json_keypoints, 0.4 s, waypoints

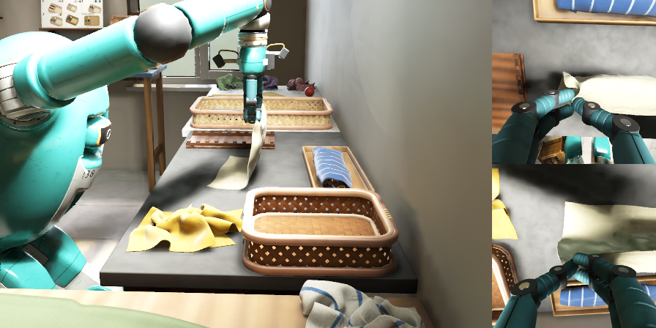R 517 -85 160, 0 0 -100, 1 100 0, 0, tips 0 -5 143, 12 7 145, -12 7 146. L 517 116 159, 0 -1 -100, -1 -100 1, 0, tips 0 6 143, 12 -8 146, -12 -7 146. Base. Camera 557 -1268 391, -4 96 -27, 100 5 0
{"right": {"points": [517.2, -84.9, 279.6, 516.9, -94.9, 159.6, 517.1, -74.9, 159.6], "thumb": [0.0, -4.7, 143.2], "index": [11.5, 6.8, 145.4], "middle": [-11.5, 7.4, 146.1]}, "left": {"points": [516.4, 116.7, 279.2, 516.4, 106.1, 159.2, 516.6, 126.1, 159.1], "thumb": [0.0, 6.2, 143.1], "index": [11.5, -7.7, 145.9], "middle": [-11.5, -7.4, 145.6]}, "base": [0.0, 0.0, 0.000]}

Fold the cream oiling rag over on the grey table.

{"right": {"points": [548.5, -87.2, 251.6, 549.1, -97.5, 131.6, 549.2, -77.5, 131.6], "thumb": [0.0, 6.8, 137.1], "index": [11.5, -3.4, 140.9], "middle": [-11.5, -3.3, 141.2]}, "left": {"points": [547.7, 117.4, 251.2, 548.4, 107.5, 131.2, 548.6, 127.5, 131.2], "thumb": [0.0, -5.2, 137.7], "index": [11.5, 3.4, 140.8], "middle": [-11.5, 2.8, 141.0]}, "base": [0.0, 0.1, 0.000]}
